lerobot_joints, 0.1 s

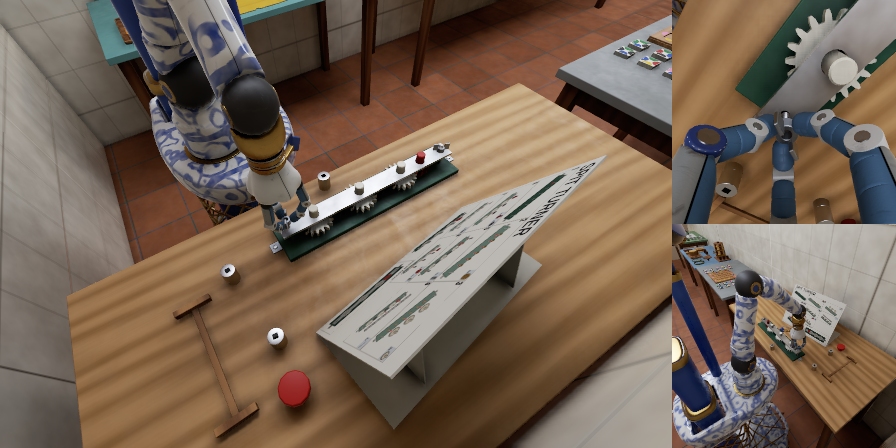R joints -20 10 -14 128 3 43 -7, 397 37 922, 0 0 -100, 98 18 0, 13, tips 0 -12 147, 14 8 147, -13 7 147. Torso joints 498. Base. Camera 773 -45 1423, -51 26 -82, 52 85 -5
{"j1.pos": -19.6, "j2.pos": 9.6, "j3.pos": -14.1, "j4.pos": 127.5, "j5.pos": 3.1, "j6.pos": 43.2, "j7.pos": -6.9, "grip.pos": 9, "thumb_x.pos": 0.0, "thumb_y.pos": -12.5, "thumb_z.pos": 146.6, "index_x.pos": 13.6, "index_y.pos": 7.9, "index_z.pos": 146.5, "middle_x.pos": -13.1, "middle_y.pos": 6.9, "middle_z.pos": 146.7, "t1.pos": 497.8, "forward.pos": 0.0, "left.pos": 0.0, "turn_left.pos": 0.0}

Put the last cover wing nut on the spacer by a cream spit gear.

{"j1.pos": -19.4, "j2.pos": 10.3, "j3.pos": -14.0, "j4.pos": 127.8, "j5.pos": 3.4, "j6.pos": 42.2, "j7.pos": -7.1, "grip.pos": 0, "thumb_x.pos": 0.0, "thumb_y.pos": -5.2, "thumb_z.pos": 143.1, "index_x.pos": 4.7, "index_y.pos": 2.9, "index_z.pos": 141.8, "middle_x.pos": -4.0, "middle_y.pos": 2.1, "middle_z.pos": 141.8, "t1.pos": 497.8, "forward.pos": 0.0, "left.pos": 0.1, "turn_left.pos": 0.0}
